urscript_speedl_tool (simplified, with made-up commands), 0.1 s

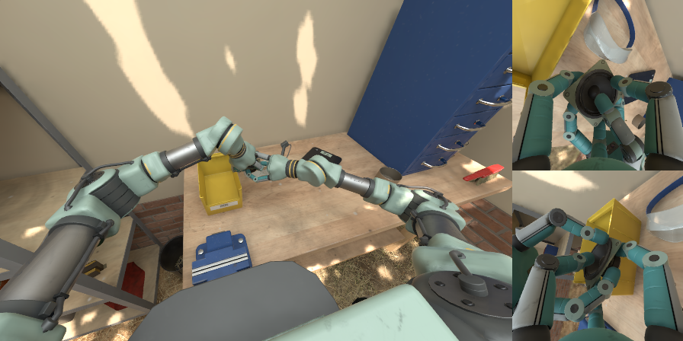R -19 430 472, -84 31 45, 28 95 -13, 30, tips 0 -14 141, 28 13 146, -23 8 145. L -20 434 479, 24 84 48, 2 -50 87, 42, tips 0 29 145, 28 -11 146, -26 -10 146. Camera 602, 0 70 72, 100 0 0

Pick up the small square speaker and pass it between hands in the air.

right: speedl(in_tool([0.000, 0.000, 0.000, 0.00, 0.00, 0.00]), a=5)
right: rq_move(224)
right: set_thumb([0.000, -0.009, 0.004])
right: set_index([0.009, 0.011, 0.010])
right: set_middle([-0.012, 0.005, 0.010])
left: speedl(in_tool([0.000, 0.000, 0.000, 0.00, 0.00, 0.00]), a=5)
left: rq_move(169)
left: set_thumb([0.000, 0.014, 0.000])
left: set_index([0.017, -0.004, -0.006])
left: set_middle([-0.016, -0.004, 0.001])
